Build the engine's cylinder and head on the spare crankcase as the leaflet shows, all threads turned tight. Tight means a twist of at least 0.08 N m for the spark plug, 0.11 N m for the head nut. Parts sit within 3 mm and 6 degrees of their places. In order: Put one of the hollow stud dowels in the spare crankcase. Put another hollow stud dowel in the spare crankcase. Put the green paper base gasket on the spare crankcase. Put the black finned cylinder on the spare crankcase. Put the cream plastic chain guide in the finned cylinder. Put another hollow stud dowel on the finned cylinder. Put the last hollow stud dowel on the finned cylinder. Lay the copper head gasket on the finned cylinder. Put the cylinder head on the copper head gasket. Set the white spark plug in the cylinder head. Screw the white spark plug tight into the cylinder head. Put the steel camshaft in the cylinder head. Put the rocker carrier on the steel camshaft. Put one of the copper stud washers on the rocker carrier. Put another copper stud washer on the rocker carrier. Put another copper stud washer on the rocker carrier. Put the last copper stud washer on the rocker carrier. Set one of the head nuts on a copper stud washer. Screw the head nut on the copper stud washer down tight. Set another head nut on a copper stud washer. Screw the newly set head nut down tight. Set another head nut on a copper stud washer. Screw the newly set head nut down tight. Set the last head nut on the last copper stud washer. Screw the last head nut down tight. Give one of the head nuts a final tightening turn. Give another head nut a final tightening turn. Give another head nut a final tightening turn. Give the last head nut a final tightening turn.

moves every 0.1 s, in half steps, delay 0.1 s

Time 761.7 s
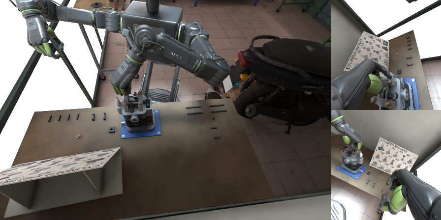C556 R396599384526596502512498401015t517526607i517568608m507543574r490540566l479539559e352596463 L461617353501600501581499559000t504464625i527445626m507455570r490458562l478460556e549601367

Lt511506500i489494500
Lt511504500i490497500
Lt507497499i495503499
Lt503489498i499511498
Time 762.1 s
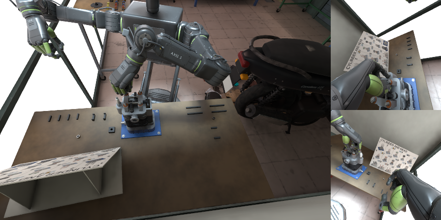C556 R396599384526596502512498401015t517526607i517568608m507543574r490540566l479539559e352596463 L461617353501600501581499559009t514471625i517438626m507455570r490458562l478460556e549601367

Lt501483496i502517496
Lt498485496i503516496
Li503516495
Lt498485495
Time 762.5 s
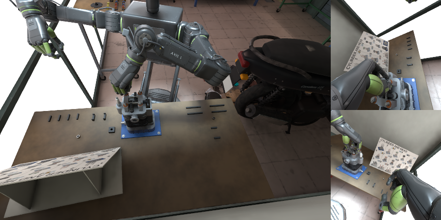C556 R396599384526596502512498401015t517526607i517568608m507543574r490540566l479539559e352596463 L461617353501600501581499559003t516467624i516443626m507455570r490458562l478460556e549601367

L503500500t499484495i502516494
Li503516494
Lt501483496
Lt501482496
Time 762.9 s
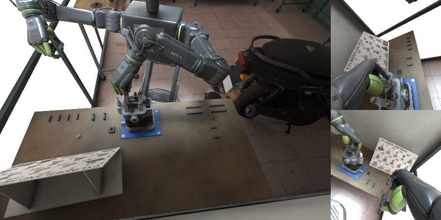C556 R396599384526596502512498401015t517526607i517568608m507543574r490540566l479539559e352596463 L460617353501600501581499559002t512467624i518444626m507455570r490458562l478460556e549601367

Li500515494
Li499515494
Lt497497500i502501500
Lt496500500i503498500
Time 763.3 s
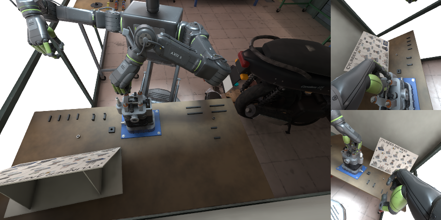C556 R396599384526596502512498401015t517526607i517568608m507543574r490540566l479539559e352596463 L461617353501600501581499559000t508464624i524447626m507455570r490458562l478460556e549601367

Lt496502500i504497500
Lt499503500i502496500
Lt504506500i496494500
Lt510506500i491494500
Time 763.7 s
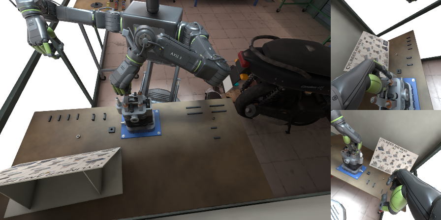C556 R396599384526596502512498401015t517526607i517568608m507543574r490540566l479539559e352596463 L460618352501600501581499559001t503465625i527444626m507455570r490458562l478460556e549601367

Lt512505500i489496500
Lt509500499i493501499
Lt505492498i498508498
Lt502485497i502515497
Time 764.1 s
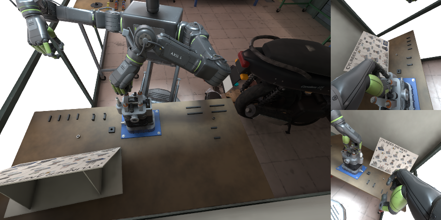C556 R396599384526596502512498401015t517526607i517568608m507543574r490540566l479539559e352596463 L461617353501600501581499559009t515471625i516439626m507455570r490458562l478460556e549601367

Lt501483496i502516496
Lt497485496
Li502515494
Lt497485495i503516494
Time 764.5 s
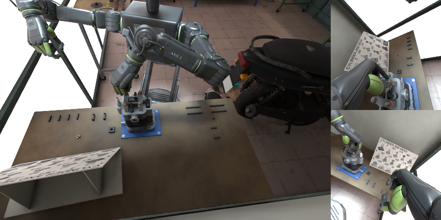C556 R396599384526596502512498401015t517526607i517568608m507543574r490540566l479539559e352596463 L461617353501600501581499559003t516467624i516443626m507455570r490458562l478460556e549601367

Lt499484495i504516494
Lt500483495
Lt501482496
Li500515494
